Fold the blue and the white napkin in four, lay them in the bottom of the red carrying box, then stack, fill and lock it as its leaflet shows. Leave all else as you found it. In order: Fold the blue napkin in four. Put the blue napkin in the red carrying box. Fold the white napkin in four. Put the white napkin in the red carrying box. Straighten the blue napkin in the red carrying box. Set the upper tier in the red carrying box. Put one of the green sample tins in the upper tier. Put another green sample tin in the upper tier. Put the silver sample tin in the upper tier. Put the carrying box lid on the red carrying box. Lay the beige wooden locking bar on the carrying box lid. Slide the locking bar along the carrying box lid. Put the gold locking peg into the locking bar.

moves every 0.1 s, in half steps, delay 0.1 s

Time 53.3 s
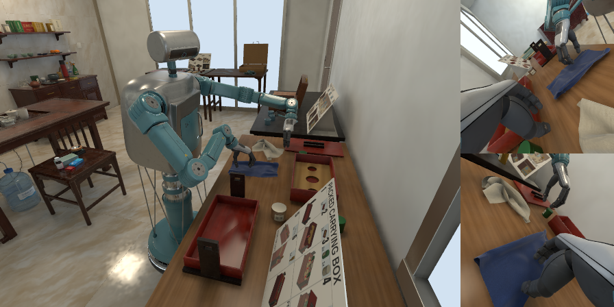C528 R513657514500600501599500516050t515514624i521579626m504579626e462623443 L573643545496598483521517596031t515476625i521430626m504431625e520589602

R521500504500514500500
R543500509500528500500
R561504514499540502500
R564510511497542501500
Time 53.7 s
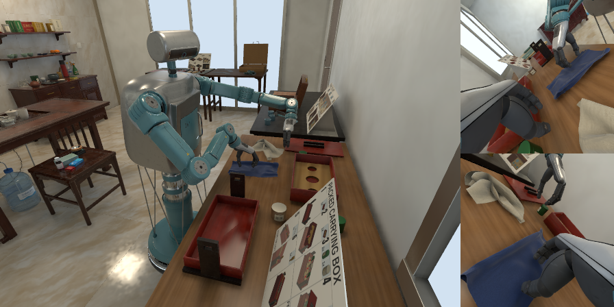C528 R519657515500600501600500502050t515514624i521579626m504579626e464624447 L573643545496599483521517596031t515476625i521430626m504431625e520589602

R545522508498530499500
R521532504
R504530502501504498500
R500522500
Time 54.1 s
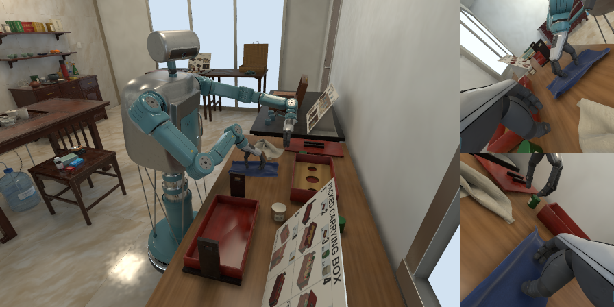C528 R527662517499600500599500484050t515514624i521579626m504579626e467624458 L573643545496599483521517596031t515476625i521430626m504431625e520589602

R500512500
hold
R498506499t501501500
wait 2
Rt501506500i500495500m500495500
hold
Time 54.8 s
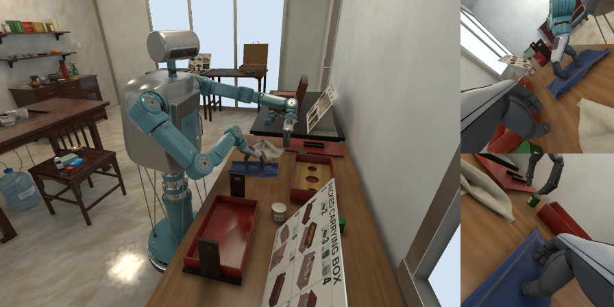C528 R527663517500600500599500484050t515514624i521579626m504579625e466625458 L573643545496598483521517596031t515476625i521430626m504431625e520589602

Rt500505500i500495500
R498508499t500505500i500494500m500495500
Ri500494500m500495500
R498506499t500505500i500494500m500495500
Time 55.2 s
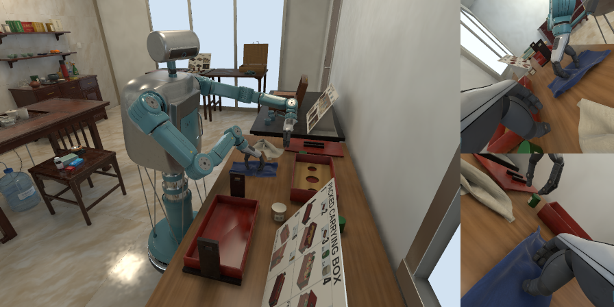C528 R527663517500600500599500484041t515517625i521574626m504574625e466625458 L573643545496598483521517596031t515476625i521430626m504431625e520589602

Rt500505500i500494500m500495500
Rt500505500i500494500m500495500
Rt500506500i500494500m500495501
Rt500506499i500493499m500495500
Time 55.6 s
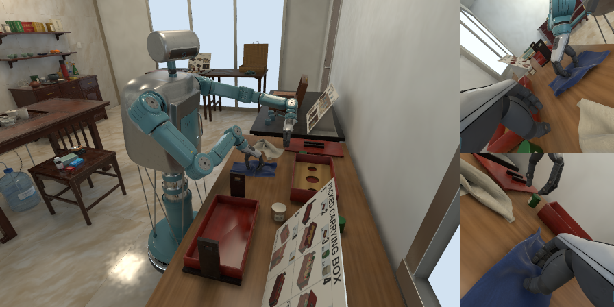C528 R527663517500600500599500484031t515521625i521567626m504567625e466625458 L573643545496598483521517596031t515476625i521430626m504431625e520589602

Rt500507500i500493500m500495500
Ri500494500m500495500
Rt501505500i500495500m500495500
R499508497t501507500i500493500m500495500
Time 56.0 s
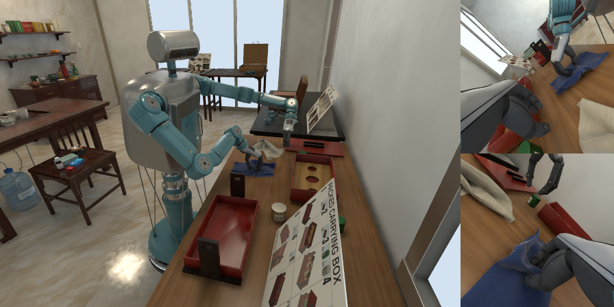C528 R527663517500600500599500484018t515526625i521559626m504561625e466625458 L573643545496598483521517596031t515476625i521430626m504431625e520589602

Ri500494500m500495500
Rt500507499i500493499m500495500
R498508499t500507499i500492498m500495500
Rt500507500m500494500
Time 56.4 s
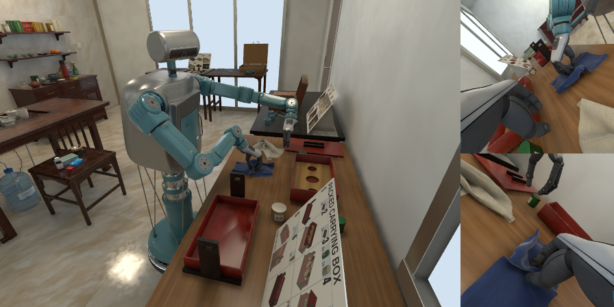C528 R527663517500600500599500484007t515532625i521552626m504555625e466625458 L573643545496598483521517596031t515476625i521430626m504431625e520589602

Rt500501500m500495500
Rt501504499i500498499m500499499
Rt501512496i499493497m501497498
R498506499t502520494i498488495m501495497
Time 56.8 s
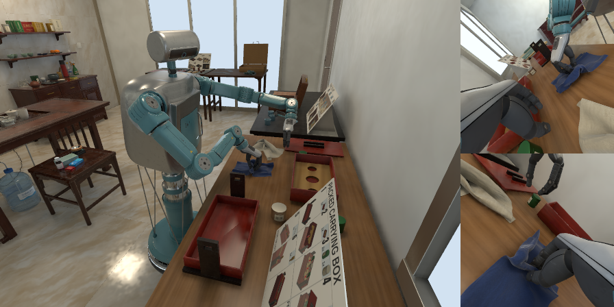C528 R527663517500600500599500484001t515533625i521549625m504550626e466625458 L573643545496598483521517596031t515476625i521430626m504431625e520589602

Rt503524492i498485494m501493497
R499506497
hold
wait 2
R498490499
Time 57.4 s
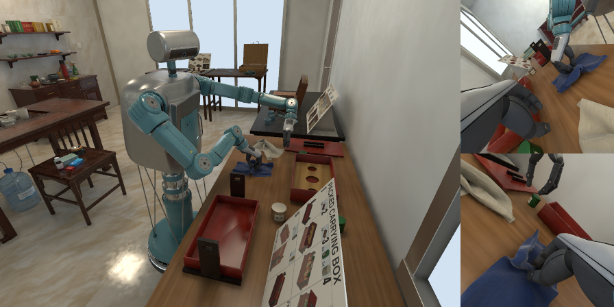C528 R527663517500600500599500484000t515534625i520549625m505550626e466625458 L573643545496598483521517596031t515476625i521430626m504431625e520589602

R498474499
R500464500
R500466500
R500478500
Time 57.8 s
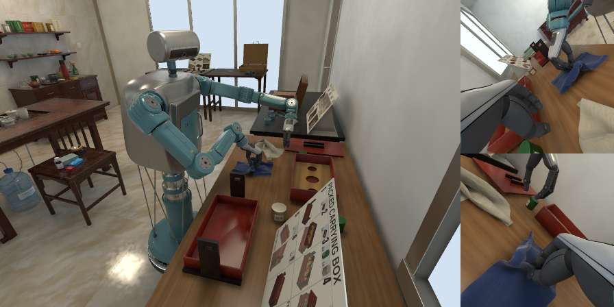C528 R527658517500600500599500484000t515535625i520549625m505550626e467624458 L573643545496598483521517596031t515476625i521430626m504431625e520589602

hold
hold
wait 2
R500476500
R500450500
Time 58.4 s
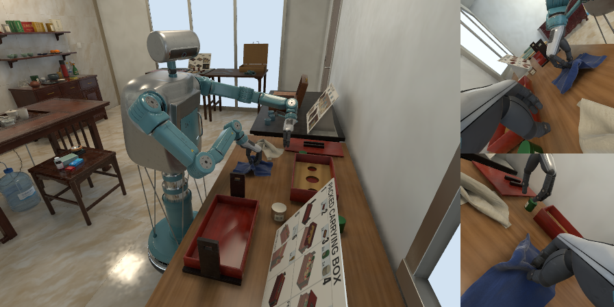C528 R527656517500600500599500484000t515535625i520549625m505550626e467624458 L573643545496598483521517596031t515476625i521430626m504431625e520589602

R502422501e528472503
R501406498e536464505
R503402481e540452489
R508412459e542436459
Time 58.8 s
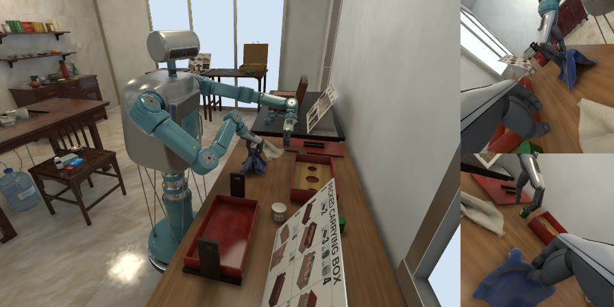C528 R527641517500600500599500484000t515535625i520549625m505550626e473619458 L573643545496598483521517596031t515476625i521430626m504431625e520589602

R512436430e529428423
R515458406499502502500e508440407
R518470397e485462411
R518474397500502500500e474476421
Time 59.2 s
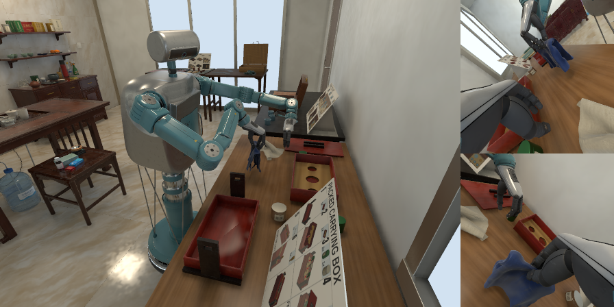C528 R529627503500600500599500483000t515535625i520549625m505551626e478606445 L573643545496598483521517596031t515476625i521430626m504431625e520589602

R516476396500502500500
R514476395
R511478393500504500500
R506482393
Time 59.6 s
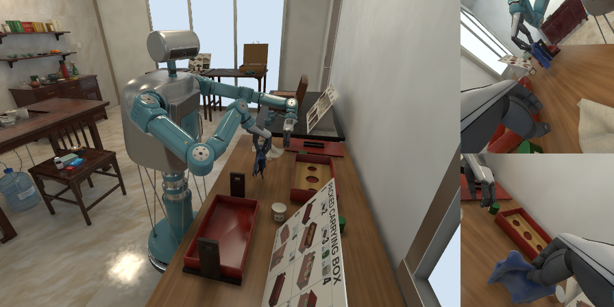C528 R533622481500600500598500482000t514535625i520549625m505551626e471601429 L573643545496598483521517596031t515476625i521430626m504431625e520589602

R500486392
R496488392497502501500
R491492392e440478442
R487496394500504500500e436482446
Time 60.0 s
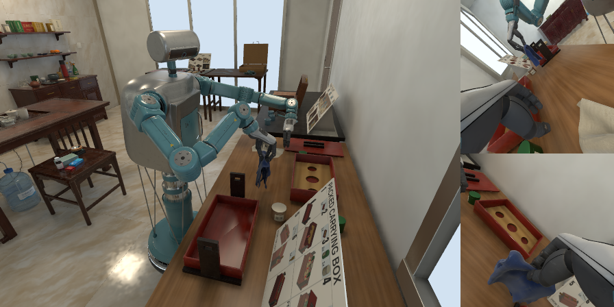C528 R533618459500600500598500480000t514535625i520549625m505550626e461598416 L573643545496598483521517596031t515476625i521430626m504431625e520589602

R484498392e435490457
R481500393
R481500393498502499500
R481500393
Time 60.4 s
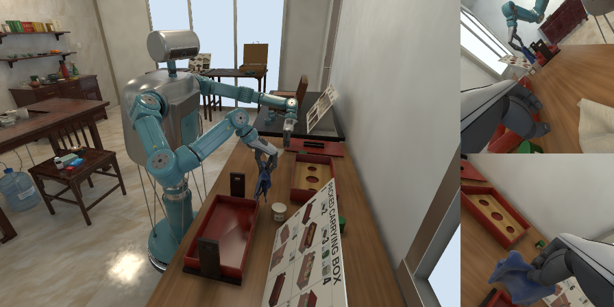C528 R530618436500600500598500479000t514535625i520549625m505550626e447595406 L573643545496598483521517596031t515476625i521430626m504431625e520589602

R479500392500504500500
R479500392
R474502394
R469506396500502500500
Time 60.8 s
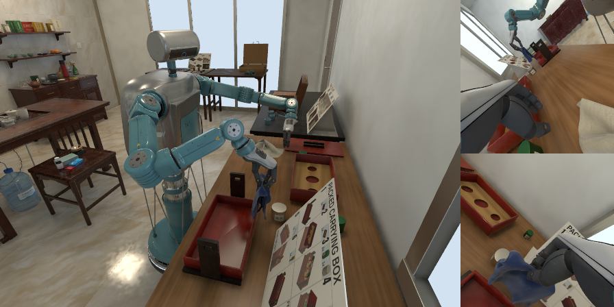C528 R526618413500600500597500477000t514535625i520549625m505550626e435591400 L573643545496598483521517596031t515476625i521430626m504431625e520589602

R459510402
R451516409498502499500
R440526426498504499500
R432536444499502497500
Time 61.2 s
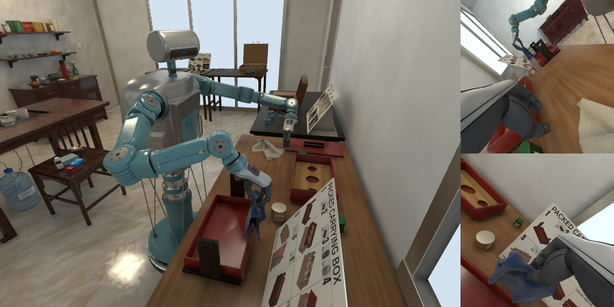C528 R517620392500600500597500476000t514535625i520549625m505551626e422585397 L573643545496598483521517596031t515476625i521430626m504431625e520589602

R436550471498502495500
R445558494496502491500
R451566508497500489500
R453566512498500487500
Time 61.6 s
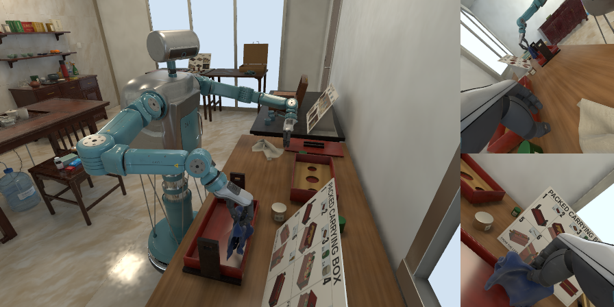C528 R504630385504600498596495474000t514535625i520549625m505551626e407574395 L573643545496598483521517596031t515476625i521430626m504431625e520589602

R453566512498500487500
R452564514498498487500
R454560514498498487500
R457552514499500488500
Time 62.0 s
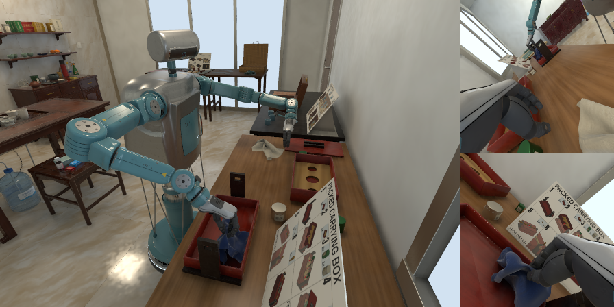C528 R495643387513599495596486475000t514535625i520549625m505551626e402564396 L573643545496598483521517596031t515476625i521430626m504431625e520589602

R455548513498500490500m500492496
R455550513497500492500
R458548512498500495500
R465540511
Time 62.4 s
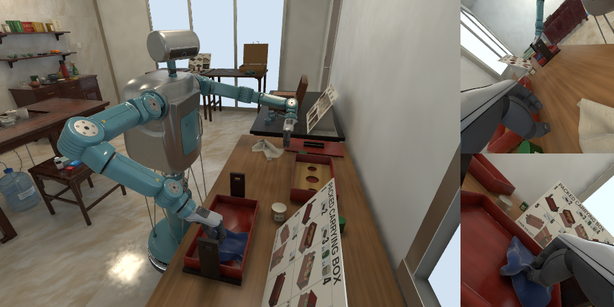C528 R485654390520598494595479475000t514535625i520549625m505551626e398565397 L573643545496598483521517596031t515476625i521430626m504431625e520589602

R477526506
R490512502
hold
hold
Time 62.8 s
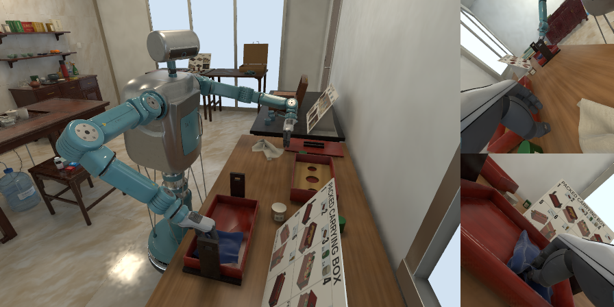C528 R481660391522597494594477475000t514535625i520549625m505550626e397567397 L573643545496598483521517596031t515476625i521430626m504431625e520589602

Rt503522492i499487494m500493496
Rt502511496i500499499m500503499
Rt501494499i501515501m500514500
Rt501483500i500523501m500526502
Rt500480500i500521500m500520500
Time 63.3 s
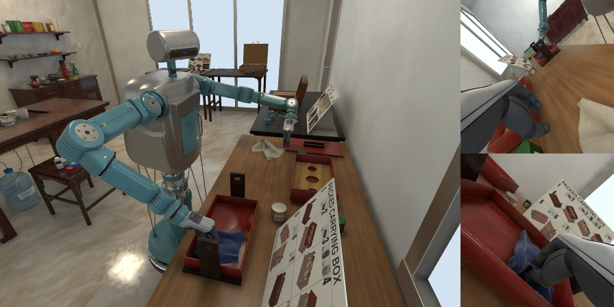C528 R480660391521597494594478475002t515536624i521553625m504555625e397567397 L573643545496598483521517596031t515476625i521430626m504431625e520589602

Rt500488500i500514499
Rt500494500
hold
Rt500496500
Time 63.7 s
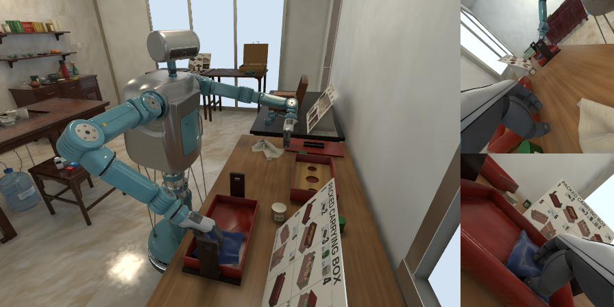C528 R481660391521597494594478475039t515520624i521574625m504575625e397567397 L573644545496598483521517596031t515476625i521430626m504431625e520589602

hold
Rt499496500
hold
R500494500t499496501
R503472499
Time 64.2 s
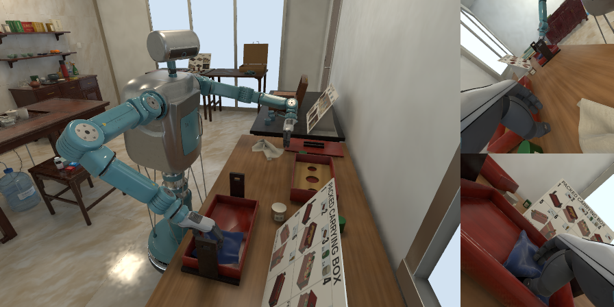C528 R480660391521598494594478475042t515519624i521575625m504575625e397567397 L573643545496598483521517596031t515476625i521430626m504431625e520589602

R511446501
R525424508t500502500
R543422522500502500500
R565448545501502503500
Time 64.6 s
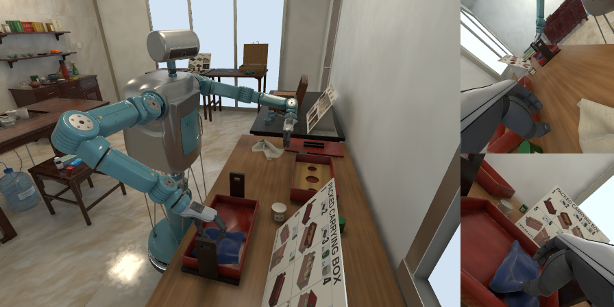C528 R484648392521597493594478475044t515516625i521575625m504575625e396561398 L573643545496598483521517596031t515476625i521430626m504431625e520589602

R580478562503504504500
R587492570503504504500t500501500
R587494570502504505500
R585494571502504505500
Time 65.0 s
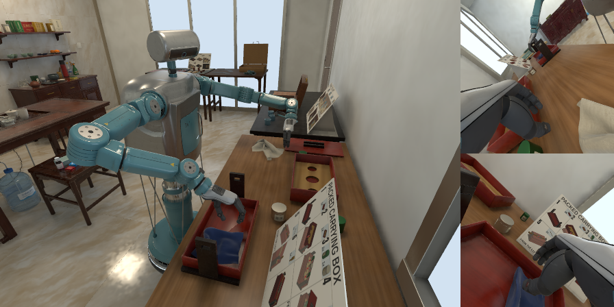C528 R500643405518598494594481472043t515518625i521575625m504575625e403568396 L573644545496599483521517596031t515476625i521430626m504431625e520589602

R585494571502504505500e581610513
R584494573502504505500
R584494577500504504500
R580496580501504503500
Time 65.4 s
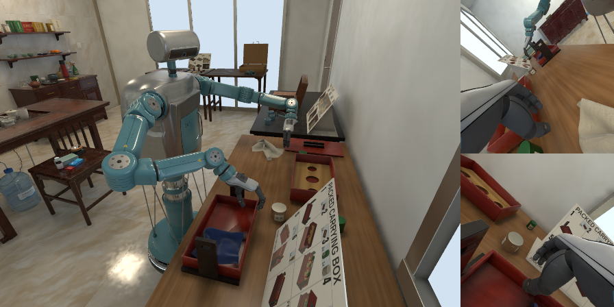C528 R518642420514599495594486469042t515518625i521575625m504575625e419592398 L573643545496599483521517596031t515476625i521430626m504431625e520589602

R576498583503504504500
R571500584502504505500
R569498588500504504500e600532559
R566498591501504503500e594522562
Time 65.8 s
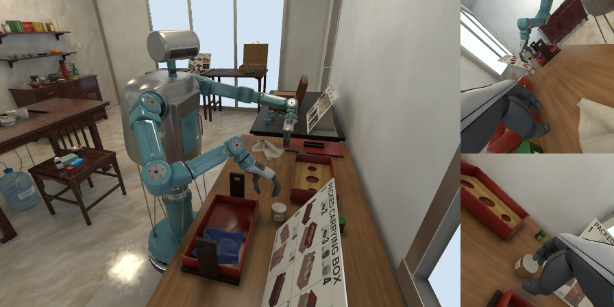C528 R534641438510599496593490466042t515518625i521575625m504575625e441606409 L573643545496599483521517596031t515476625i521430626m504431625e520589602

R560498592503504504500e588516569
R554500596503504504500e584512573
R552498599503504504500
R547498601503504504500
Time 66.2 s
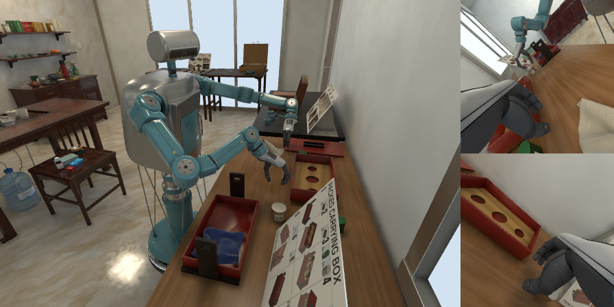C528 R546641458507600497593493463042t515518625i521575625m504575625e460609423 L573644545496599483521517596031t515476625i521430626m504431625e520589602

R542496601502504505500
R539496604502504505500
R536496604503504504500
R532498603503504504500e547480588
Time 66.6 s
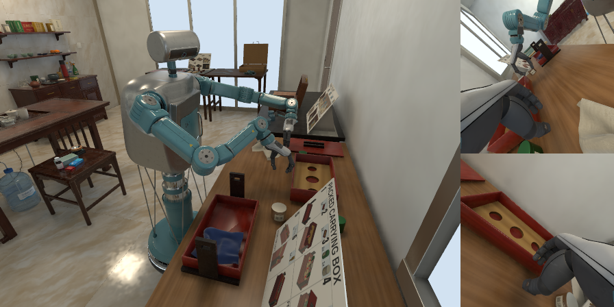C528 R555640480502600499592497460042t515518625i521575625m504575625e474609441 L573643545496599483521517596031t515476625i521430626m504431625e520589602

R528498594
R522496575502502501500
R516498551502502501500e520478544
R508498524
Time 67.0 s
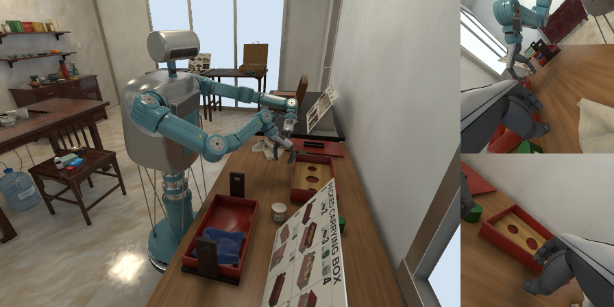C528 R560640498500600500591500458042t515518625i521575625m504575625e482605459 L573643545496598483521517596031t515476625i521430626m504431625e520589602

hold
hold
hold
hold
B499504500
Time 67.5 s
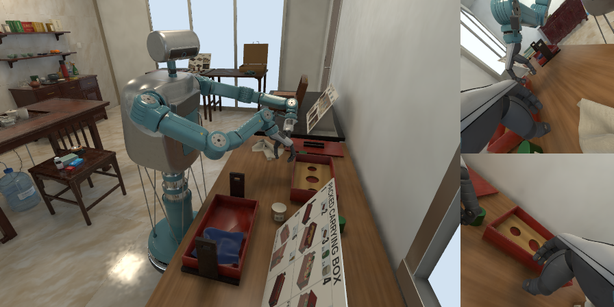C528 R560639499500600500591500458042t515518625i521575625m504575625e484603461 L573644545496598483521517596031t515476625i521430626m504431625e520589602

B497513500
B496525500
B494536501
B493545501
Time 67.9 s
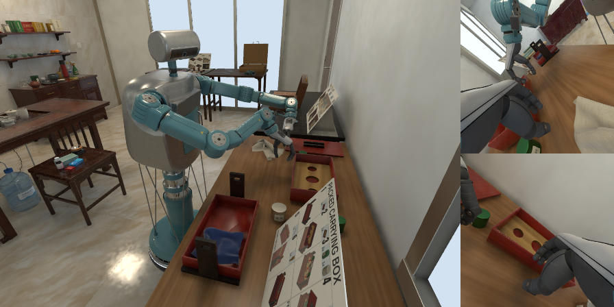C528 R561639505500600501591500458042t515518625i521575625m504575625e484603466 L573643550496599483521517596031t515476625i521430626m504431625e520589608

B492553501
B491559501
B490562501
B490563501
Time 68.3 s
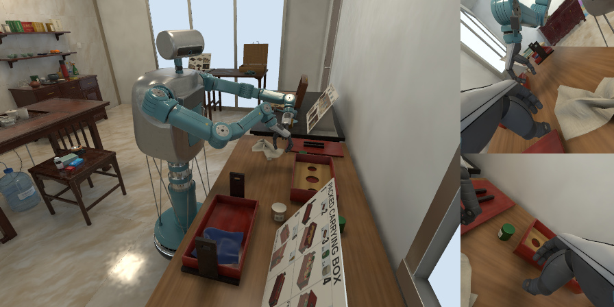C528 R564640528500600500591500458042t515518625i521575625m504575625e487603489 L576643574496599483521517596031t515476625i521430626m504431625e522589631

R500500500 B490562501
B490559501
B491553501
B493546501
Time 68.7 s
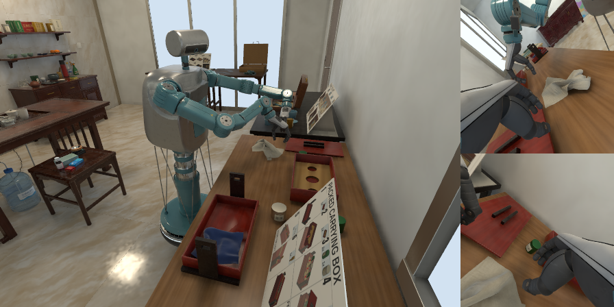C528 R566640557500600500591500458042t515518625i521575625m504575625e490603518 L579644603496598483521517596031t515476625i521430626m504431625e525589659

B494537501
B496527501
B498516501
hold
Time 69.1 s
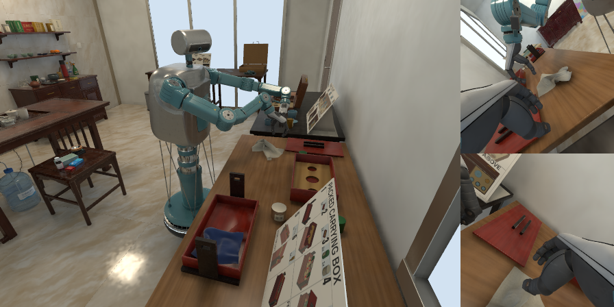C528 R568639575500600500591500459042t515518625i521575625m504575625e492603535 L580644621496598483520518596031t515476625i521430626m504431625e526589677

hold
hold
hold
hold
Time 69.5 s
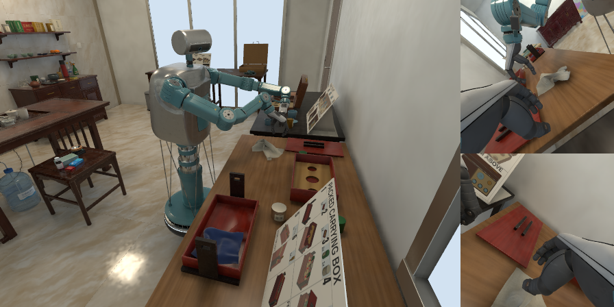C528 R568640576500600500591500459042t515518625i521575625m504575625e492603536 L580643621496598483520517596031t515476625i521430626m504431625e527589678

hold
hold
R501522498
R501544498
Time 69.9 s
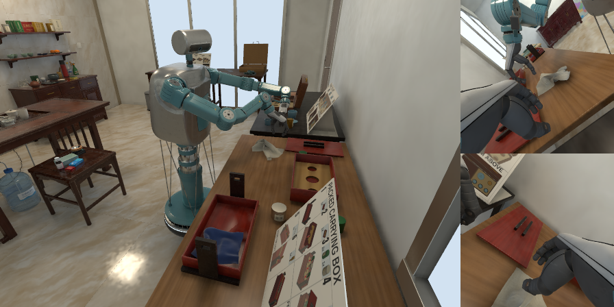C528 R569640576500600500591500459042t515518625i521575625m504575625e492603537 L580643622496598483520517596031t515476625i521430626m504431625e527589678

R499558497
R499560497500502500500
R500562496e496508500
R500562496e496504498
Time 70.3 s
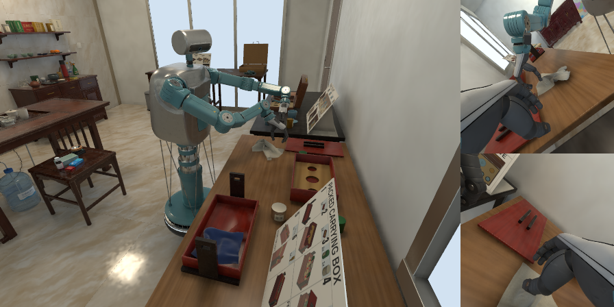C528 R569652575500600500591500458042t515518625i521575625m504575625e490607538 L580643622496598483520517596031t515476625i521430626m504431625e527589678

R500554496e497506501
R499544497e498506504
R500532500e501500503
R500520500e502496501
